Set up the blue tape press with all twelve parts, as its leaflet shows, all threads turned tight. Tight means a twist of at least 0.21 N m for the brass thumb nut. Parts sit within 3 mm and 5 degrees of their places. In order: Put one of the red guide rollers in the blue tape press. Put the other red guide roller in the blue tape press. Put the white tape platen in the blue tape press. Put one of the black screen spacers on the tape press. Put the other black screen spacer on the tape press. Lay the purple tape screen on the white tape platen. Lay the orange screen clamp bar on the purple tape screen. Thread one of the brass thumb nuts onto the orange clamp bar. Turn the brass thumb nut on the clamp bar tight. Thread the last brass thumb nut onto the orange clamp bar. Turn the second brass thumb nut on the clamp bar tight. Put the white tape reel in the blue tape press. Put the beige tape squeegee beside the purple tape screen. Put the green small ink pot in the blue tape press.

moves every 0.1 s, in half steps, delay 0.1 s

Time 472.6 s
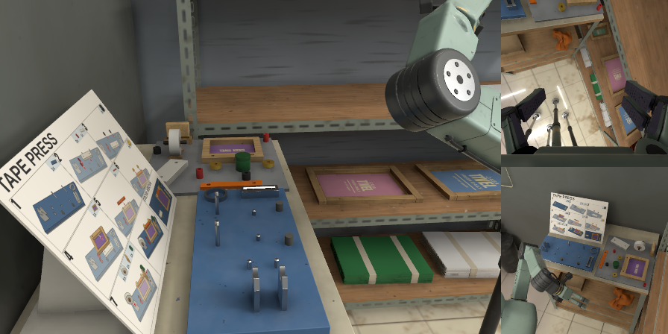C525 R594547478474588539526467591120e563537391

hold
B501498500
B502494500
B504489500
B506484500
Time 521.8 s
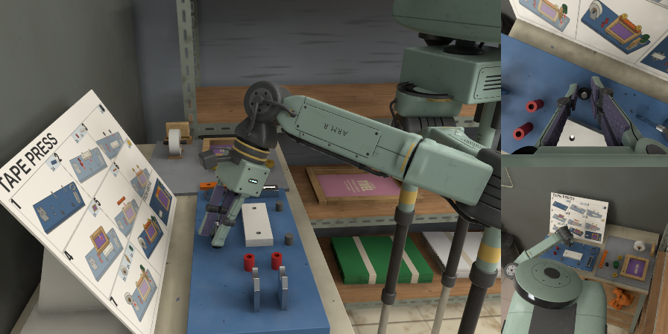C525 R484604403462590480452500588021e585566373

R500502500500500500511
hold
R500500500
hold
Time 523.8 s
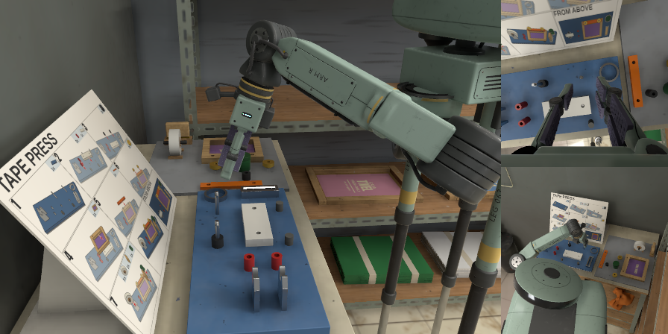C525 R489584435468595500509503599039e571557377

R510500565503536497500
R510502565503536497500
R509504564504536499500
R509504561504534502500e463518511
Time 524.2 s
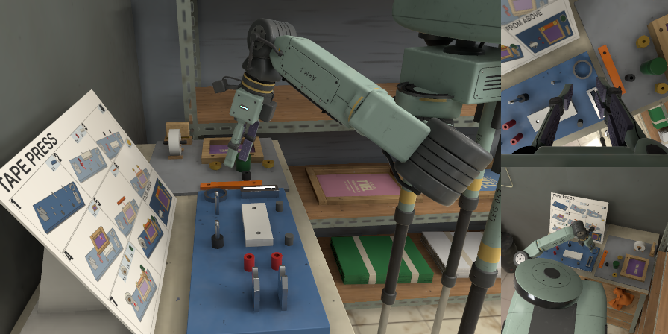C525 R491584449471595510537501593039e564558379

R510504562504534502500e462518512
R510504562504536502500e460520513
R510508562503536503500
R509512564504534504500
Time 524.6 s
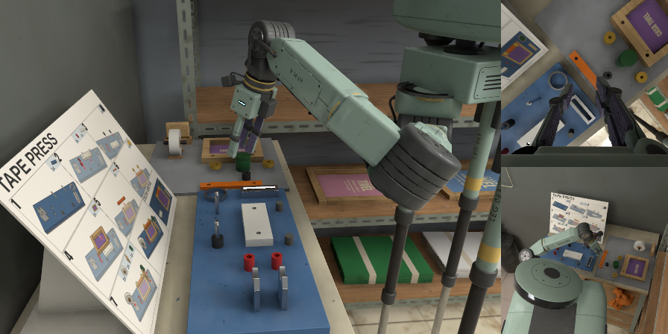C525 R493585463474595520560500580039e556562382

R507522560504532504500
R507538554504530504500
R508548540504522504500
R505548520504512502500
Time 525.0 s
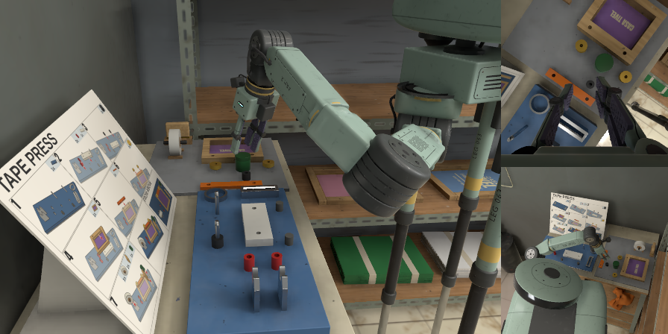C525 R495591476477593528578500562039e548567385

R503540509
R499528501
R500518500500500500500
R500510500
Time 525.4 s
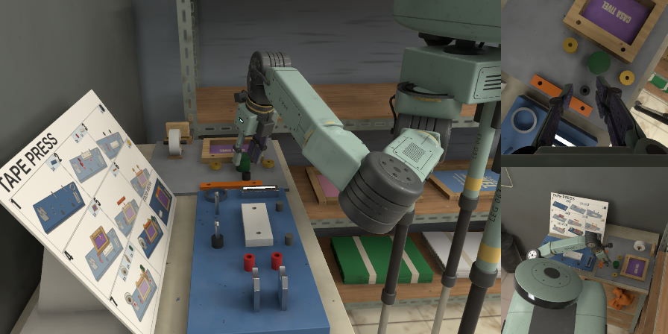C525 R496599479478593531581500558039e548573384

hold
hold
hold
R500508500
R500516503
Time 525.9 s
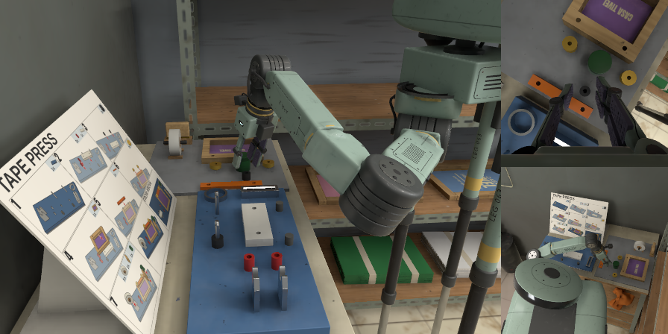C525 R496601479478593531581500558039e548574384

R500524503
R500528500
R500524500
R500516500
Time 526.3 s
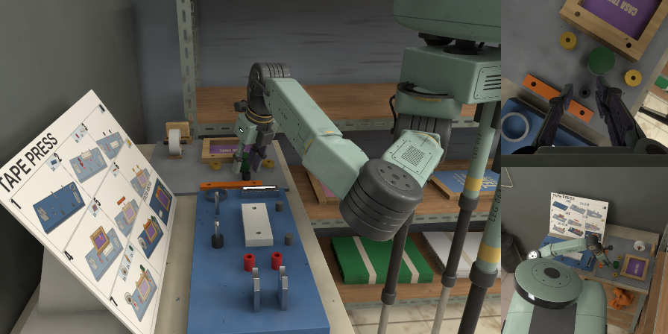C525 R495606479478593531581500558039e548577384

R500508500
hold
hold
R500500500500500500470
hold
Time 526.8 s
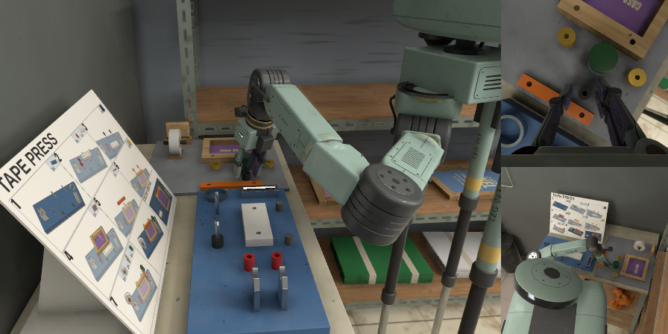C525 R496608479478593531581500558039e548578384

hold
hold
hold
hold
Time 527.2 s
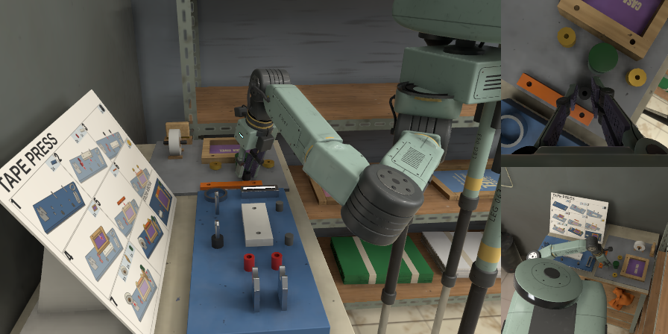C525 R496608479478593531581500558020e548578384

hold
hold
hold
hold
R500488500
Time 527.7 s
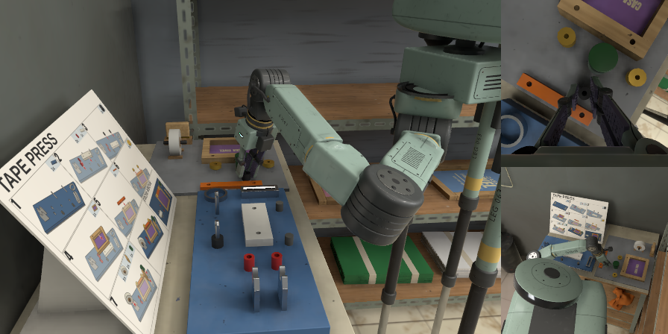C525 R496608479478593531581500558019e548578384

R500474497
R495462483499490499500
R489454463497480497500
R486460447497472497500
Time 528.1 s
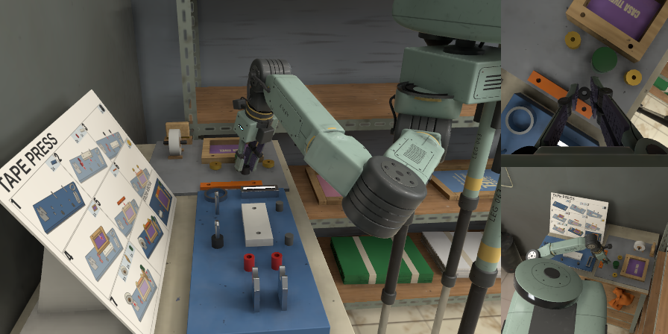C525 R495602477477593529578500562019e549574384

R483466439497466497500e527478488
R481472437497464497500
R481474437497462497500
R481472437497462500500
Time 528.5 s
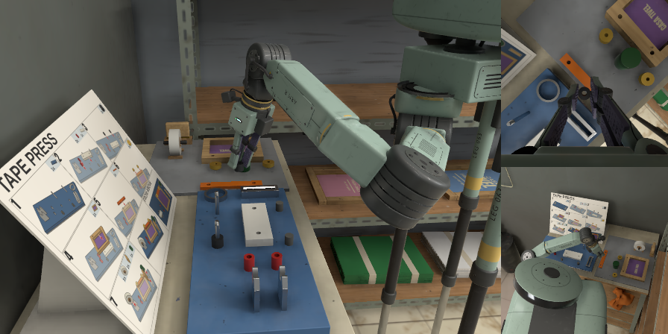C525 R491594463473594521560499580019e555569381

R481470437497464500500
R481472437499464501500
R483474436499464501500
R484474437500464503500
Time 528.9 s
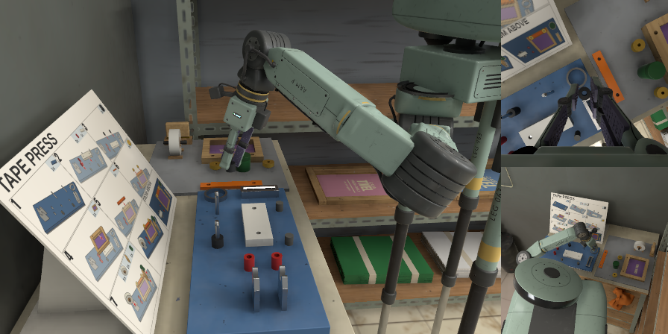C525 R487588449468594512535500594019e561563379

R483472439500464503500
R483478442498466504500
R484486446500470506500
R488504459501476504500
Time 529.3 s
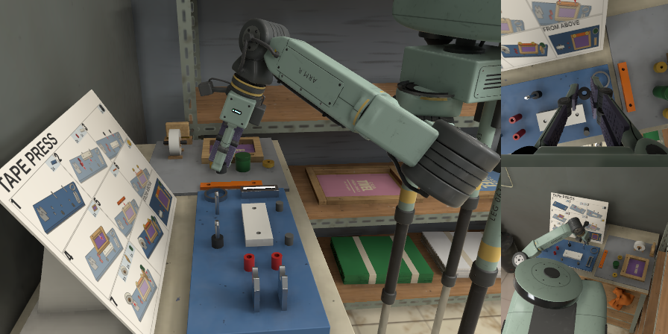C525 R483583436464593503509501600019e567558378

R492520474500484503500
R496526487
R499520496500498500500
R500512500
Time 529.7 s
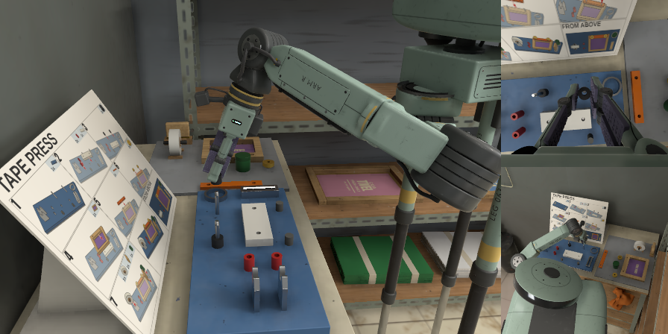C525 R482586431462593499499500600019e570559377

R500508500
hold
hold
hold
R501502501500500503500
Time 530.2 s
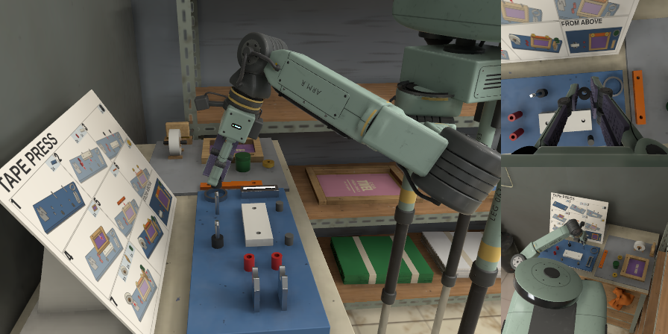C525 R482588431462593499499500600019e571560377

R501506501500500506500
R500512500500500506500
R500516500
R500518500
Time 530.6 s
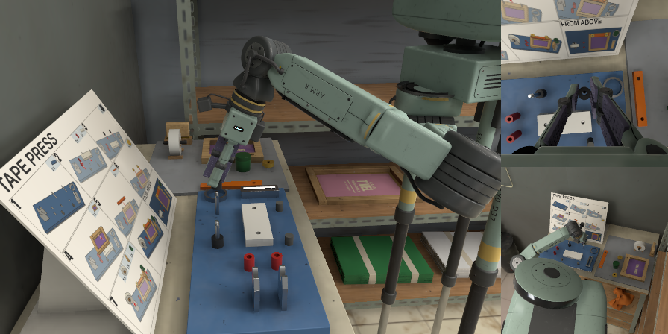C525 R482589431460591499499500600019e572562376

R500518500
R500518500
R500514500
R500508500
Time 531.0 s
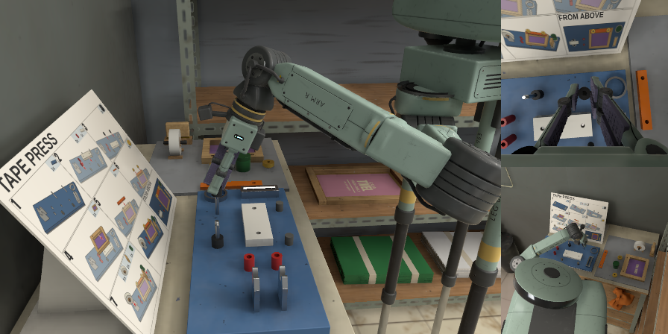C525 R482593431460591499499500600019e572564375

hold
hold
hold
R500510500
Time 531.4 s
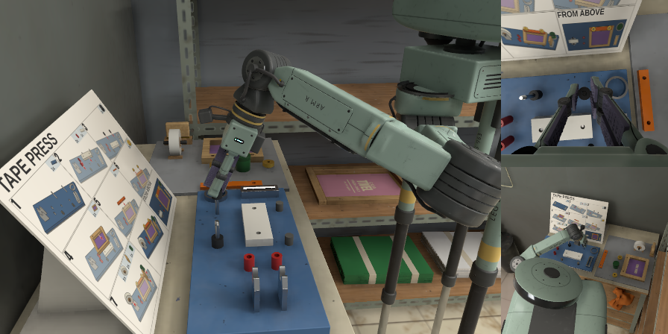C525 R482594431460591499499500600019e573564375

R500522500
R500534500
R500542500e506528494
R500536500e500528497
